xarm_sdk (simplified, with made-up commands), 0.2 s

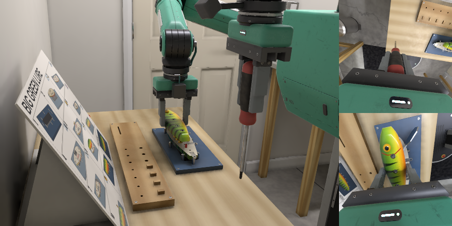R 501 -83 60, 0 0 -100, -100 0 0, 54. L 486 277 230, -1 0 -100, 0 -100 0, 29. Base. Camera 747 725 387, -26 -90 -34, -96 27 3
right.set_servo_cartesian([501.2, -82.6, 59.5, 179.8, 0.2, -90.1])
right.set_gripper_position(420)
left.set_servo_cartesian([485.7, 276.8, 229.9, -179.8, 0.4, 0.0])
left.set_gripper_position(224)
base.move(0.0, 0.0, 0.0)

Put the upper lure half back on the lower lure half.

right.set_servo_cartesian([487.7, -61.8, 52.4, 179.7, 0.3, -90.1])
right.set_gripper_position(345)
left.set_servo_cartesian([485.6, 277.0, 230.2, -179.8, 0.4, 0.0])
left.set_gripper_position(144)
